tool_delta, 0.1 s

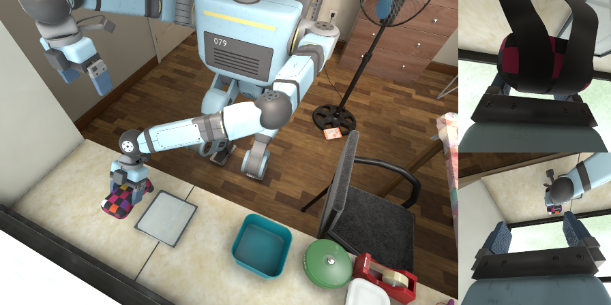R -329 356 479, 0 100 0, 91 0 -42, 94. L -300 669 340, -24 81 -53, 91 0 -42, 69. Camera 771, 2 80 61, 100 -3 0

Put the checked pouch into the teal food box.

R500500500 L492550487500497500496
